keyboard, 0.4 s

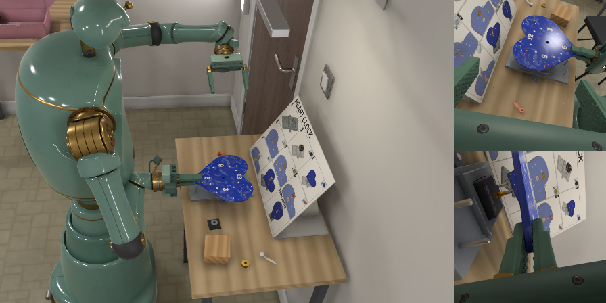R -15 1165 1075, 99 1 15, 1 -100 0, 8. L 79 970 1330, 18 56 -81, -97 -1 -23, 110. Base. Camera 1252, 5 69 72, 100 -7 0

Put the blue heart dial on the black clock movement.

R> d2 f3 w22 x7
